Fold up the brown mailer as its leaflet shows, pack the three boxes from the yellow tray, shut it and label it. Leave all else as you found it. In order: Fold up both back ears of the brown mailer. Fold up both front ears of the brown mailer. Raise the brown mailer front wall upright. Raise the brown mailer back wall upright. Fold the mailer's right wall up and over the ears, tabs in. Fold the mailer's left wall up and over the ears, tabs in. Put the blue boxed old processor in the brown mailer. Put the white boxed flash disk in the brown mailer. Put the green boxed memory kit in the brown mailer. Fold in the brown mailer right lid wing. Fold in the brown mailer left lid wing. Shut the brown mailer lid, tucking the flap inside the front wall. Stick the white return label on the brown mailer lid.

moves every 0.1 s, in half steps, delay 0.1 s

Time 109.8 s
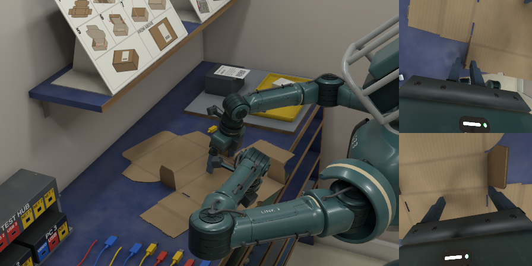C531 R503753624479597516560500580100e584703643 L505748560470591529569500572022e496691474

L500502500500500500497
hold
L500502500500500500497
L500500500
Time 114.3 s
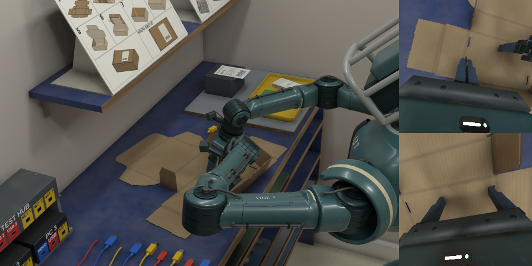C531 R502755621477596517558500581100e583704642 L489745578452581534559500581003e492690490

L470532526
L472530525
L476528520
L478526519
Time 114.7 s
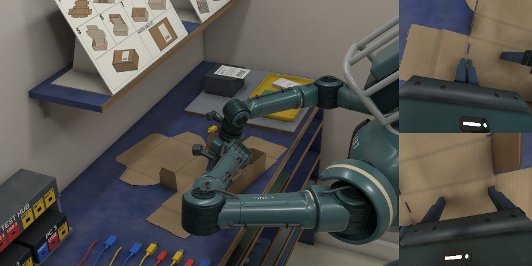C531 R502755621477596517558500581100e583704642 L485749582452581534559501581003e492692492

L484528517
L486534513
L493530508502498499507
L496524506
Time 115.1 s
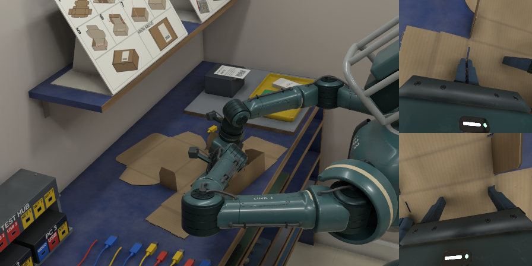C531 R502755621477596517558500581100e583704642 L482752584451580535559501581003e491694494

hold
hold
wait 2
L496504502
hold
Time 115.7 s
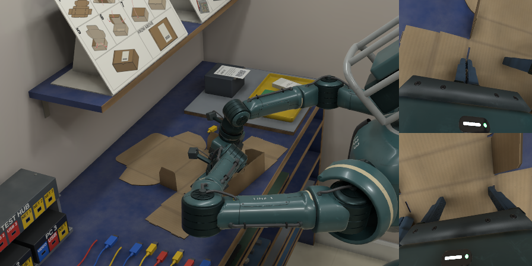C531 R502755621477596517558500581100e583704642 L482752584451580535559500581003e491694493

hold
L495506504
L498504501
L498502501500500500500
hold
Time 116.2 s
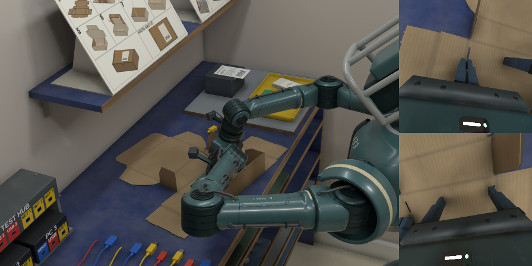C531 R502755621478596517558500581100e583704642 L482752583450579535558500581003e491694493

hold
L497506504499500498517
L496516506
L496524506
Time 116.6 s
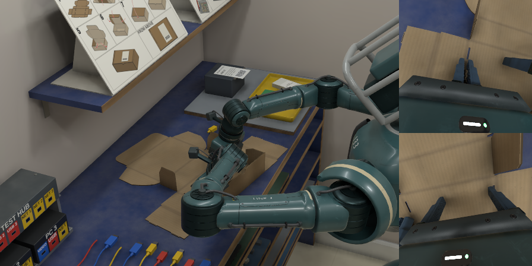C531 R502755621478596517558500581100e583704642 L482752584450579535558501581017e491694494

L498524505
L499522503499500498516
hold
hold
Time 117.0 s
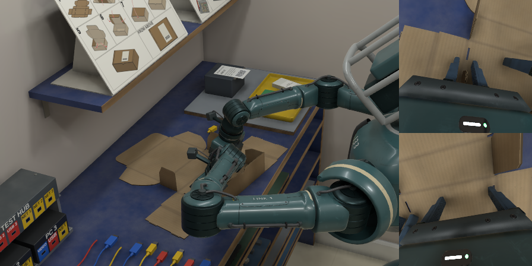C531 R502755621477596517558500581100e583704642 L482753584452580535559500581036e491694494

L497518504
L495518504
L489518510
R502532499 L484518512
R502516499496500495500 L485522510
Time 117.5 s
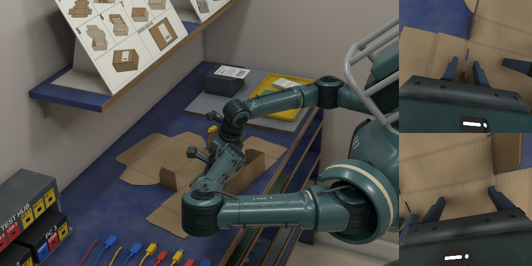C531 R502755621477596517558500581100e583704642 L481752585452580535559500581036e491694495

R504494500496504495497 L489520505
R504466500496504497500
R503440505497502499497
R502436514
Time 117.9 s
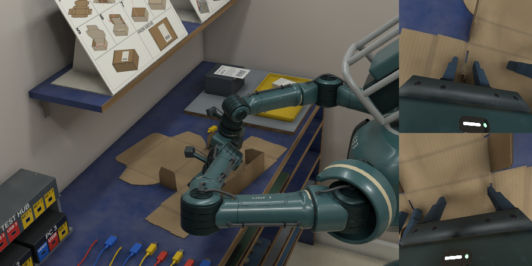C531 R503748621480597515560500580094e583701642 L480753586452581535559500581036e491694495

R501442526499500498497
R501448535499500498500
R499456540499500498497
R496468546499500498500
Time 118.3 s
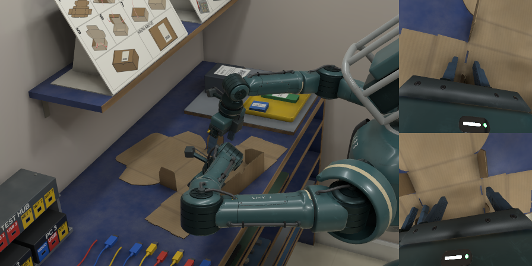C531 R504737627480597515560500580088e584696643 L480753586452580535559500581036e491694495

R492480548497500499497
R489490552496500497500
R487496555498500496497
R484498554
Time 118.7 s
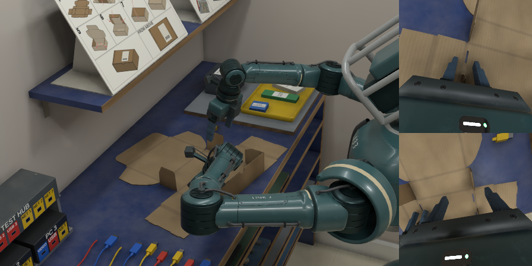C531 R502733639482598513560500580082e584693644 L480753586452580535559500581036e491694495

R484498550499500498497
R490500529
R496502511500500500497
hold
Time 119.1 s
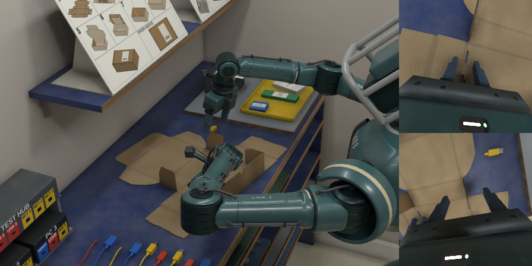C531 R500732645483598512560500580076e583693642 L480753586452580535559500581036e491694495

R498504501500500500497
hold
R498502501500500500497
hold
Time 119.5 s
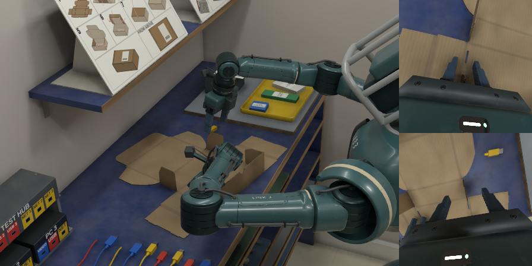C531 R500733645483598512560500580070e583693642 L480753586452580535559500581036e491694495

R498502501500500500497
R496504502
R496504502500500500497
hold
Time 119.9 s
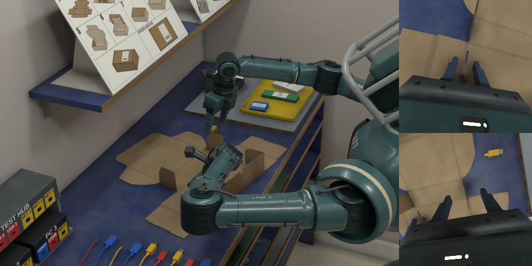C531 R500733646483598512560500580064e583693642 L480753586452580535559500581036e491694495

R498502501500500500497
hold
R498502501499500498497
hold
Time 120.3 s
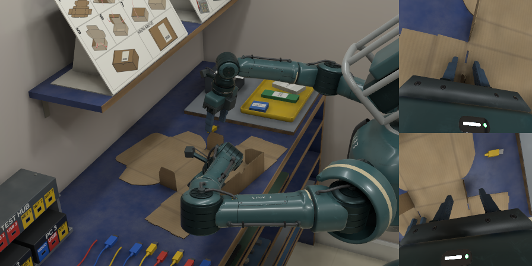C531 R500733646483598512560500580058e583693642 L480753586452580535559500581036e491694495

R498502501500500500497
hold
R498502501500502500497
R498502501
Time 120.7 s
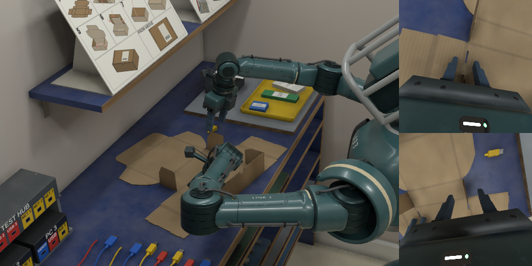C531 R500733646483598512560500580052e583693642 L480753586452580535559500581036e491694495

R498502501500500500497
hold
R498502501500500500497
hold
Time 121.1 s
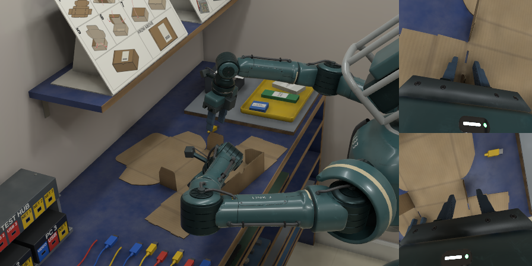C531 R500733646483598512560500580046e583693642 L480753586452580535559500581036e491694495

R498502501500500500497
hold
R498502501499500498497
hold
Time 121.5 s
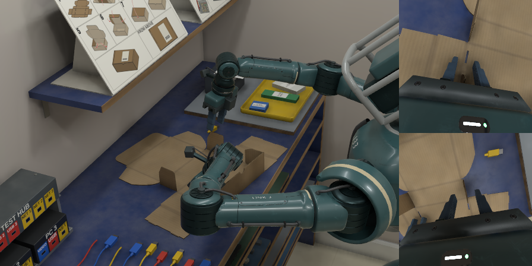C531 R500733646483598512560500580040e583693642 L480753586452580535559500581036e491694495

R498502501500500500497
hold
R498502501500500500497
R498502501
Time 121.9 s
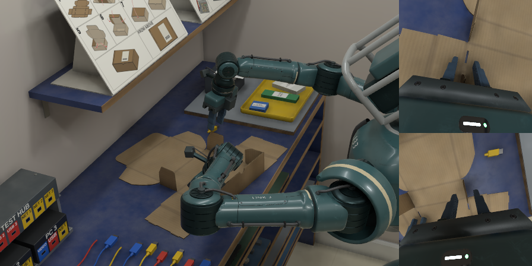C531 R500733646483598512560500580034e583693642 L480753586452580535559500581036e491694495

R498502501500500500497
hold
R498502501500500500497
hold
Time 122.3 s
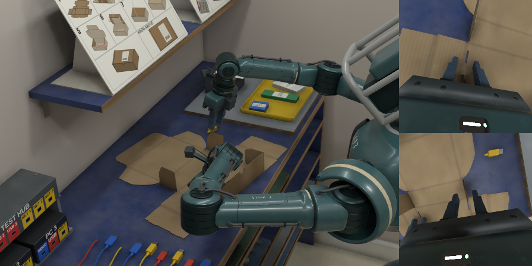C531 R500733646483598512560500580028e583693642 L480753586452580535559500581036e491694495

R498502501500500500497
hold
R496504502499500498497
R488514508497500495500
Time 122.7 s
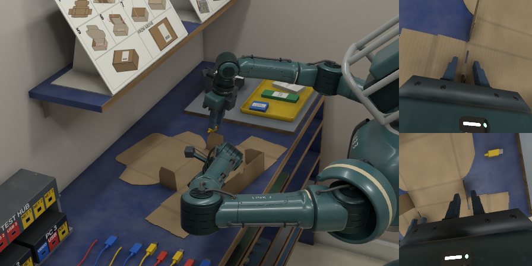C531 R500733646483598512560500580022e583693642 L480753586452580535559500581036e491694495

R477528513493500490500
R474536515491500486495
R480536510492500488500
R487532504494500492496
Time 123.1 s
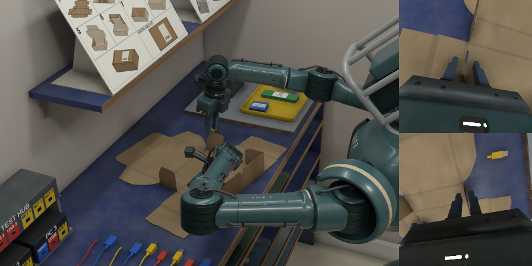C531 R496739648491599507560500580017e573693629 L480753586452580535559500581036e491694495

R495530503496500495500e466496430
R499520498498500496500e486500467
R499508503e501504502
hold
